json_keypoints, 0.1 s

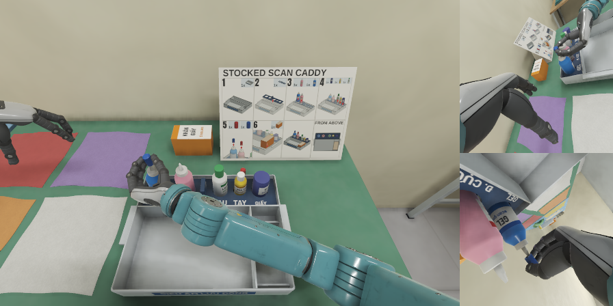R 449 195 183, 95 31 5, -28 91 -31, 13, tips 14 30 124, 21 60 124, 5 56 126. L 458 421 228, 0 0 -100, -65 76 0, 95, tips 15 8 124, 21 -102 125, 4 -102 125. Base. Head 0 49. Camera 134 0 577, 66 0 -75, 0 -100 0
{"right": {"points": [335.2, 157.7, 177.3, 453.8, 180.0, 188.1, 444.5, 209.8, 177.9], "thumb": [14.3, 30.2, 124.4], "index": [21.2, 60.3, 123.8], "middle": [4.9, 55.7, 125.6]}, "left": {"points": [457.1, 421.3, 347.6, 420.3, 465.6, 227.5, 494.8, 377.4, 227.7], "thumb": [15.2, 8.4, 124.2], "index": [21.2, -102.5, 125.2], "middle": [3.8, -101.6, 125.2]}, "base": [0.0, 0.0, 0.000], "head": [-0.001, 0.851]}

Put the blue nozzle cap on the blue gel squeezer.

{"right": {"points": [335.2, 157.7, 173.3, 452.0, 185.8, 182.1, 446.3, 204.0, 175.9], "thumb": [13.3, 40.3, 121.8], "index": [21.0, 59.0, 123.3], "middle": [4.8, 46.8, 121.0]}, "left": {"thumb": [15.0, 8.1, 124.5], "index": [21.2, -102.4, 125.3], "middle": [3.8, -101.8, 125.2]}, "base": [0.0, 0.2, 0.000], "head": [-0.003, 0.851]}
